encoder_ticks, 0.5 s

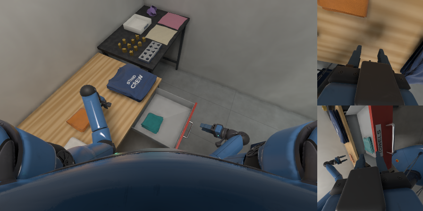R joints 57 -9 90 52 -104 -23, 342 -304 861, 46 70 -55, -26 -49 -83, 34. L joints 23 8 97 -4 -106 39, 446 386 905, -3 6 -100, 89 -45 -6, 50. Torso joints 767. Base. Head 0 63. Camera 93 0 1672, 46 0 -89, 0 -100 0
2693,1950,3076,2642,861,1781,34,2308,2143,3156,2003,840,2493,50,767,0,0,2048,2049,2764

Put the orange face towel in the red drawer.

2693,1951,3075,2642,861,1782,34,2418,2261,2956,1981,901,2389,50,767,0,0,2048,2049,2764
